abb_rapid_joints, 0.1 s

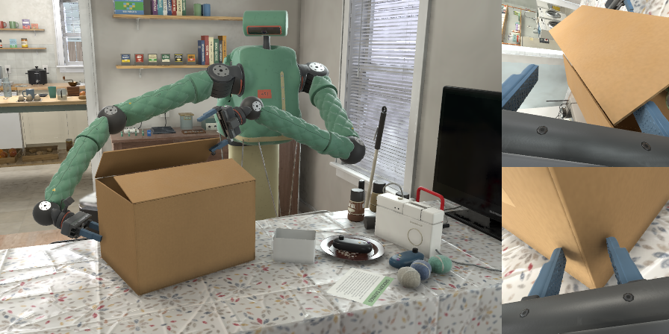R joints 50 71 -83 45 -2 83 -121, 689 -821 86, 44 84 -31, 88 -47 0, 52. L joints 59 -1 -66 101 -138 50 -72, 659 -447 403, 27 -88 -38, -11 36 -93, 110. Torso joints 743. Camera 2283 -823 709, -92 30 -25, 31 95 0
T_ROB_R: MoveAbsJ [49.6,70.8,-83.3,45.4,-2.4,82.6,-120.9], vmax, fine, tool0;
T_ROB_R: g_MoveTo 51.5;
T_ROB_L: MoveAbsJ [59.4,-0.8,-66.3,100.6,-137.7,50.0,-72.4], vmax, fine, tool0;
T_ROB_L: g_MoveTo 110.0;
Set_torso [743.1];

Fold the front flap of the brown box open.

T_ROB_R: MoveAbsJ [49.6,70.7,-83.3,45.5,-2.4,82.5,-120.9], vmax, fine, tool0;
T_ROB_R: g_MoveTo 50.7;
T_ROB_L: MoveAbsJ [60.3,-3.2,-65.6,103.2,-139.4,54.9,-68.6], vmax, fine, tool0;
